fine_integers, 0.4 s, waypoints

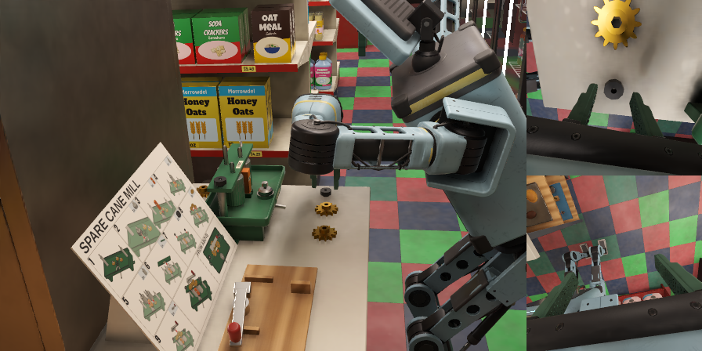R 293 -318 299, 0 0 -100, 0 -100 0, 110. L 377 82 36, 0 0 -100, 100 -9 0, 47. Base. Camera 247 1469 741, 19 -88 -44, -98 -18 -7
29264,-31798,29860,-31412,2,0,11000,37677,8166,3554,23181,21165,-54,4738,0,0,0

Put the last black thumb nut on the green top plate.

29251,-31796,29862,-31412,6,4,11000,37630,8155,1551,22864,21503,-47,4738,4,-8,1
